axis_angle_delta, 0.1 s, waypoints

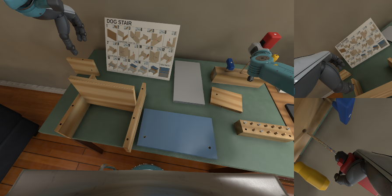R 673 -588 1010, 33 -94 -12, 94 32 6, 0, tips 21 29 123, 20 38 106, 6 31 86. L 494 230 1143, 1 -1 -100, -100 1 -2, 58, tips 15 -10 124, 21 -83 125, 4 -83 125. Base. Camera 133 1 1366, 56 1 -83, 2 -100 0

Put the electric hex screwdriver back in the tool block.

right position: 0.5 0.2 0.1; rotation: 0.84 -0.06 0.53 0.8; thumb: 0.3 1.9 -0.4; index: 0.0 -0.6 -0.4; middle: 0.1 -0.6 -1.4
left position: 0.1 0.1 0.0; thumb: 0.0 0.0 0.0; index: 0.1 0.0 0.0
base: -0.1 0.0 0.0
